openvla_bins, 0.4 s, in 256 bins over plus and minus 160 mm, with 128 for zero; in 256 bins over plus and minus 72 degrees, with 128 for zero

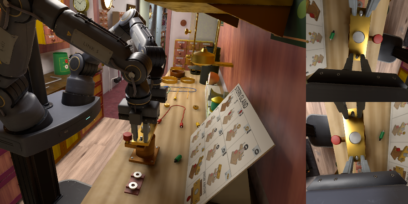R -38 108 627, 1 87 49, 98 10 -20, 21. L -12 64 737, -5 97 26, -98 -10 19, 21. Base. Camera 453, 4 -92 -38

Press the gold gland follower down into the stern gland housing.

128 133 131 128 128 128 50 127 133 130 128 128 128 49 128 128 128
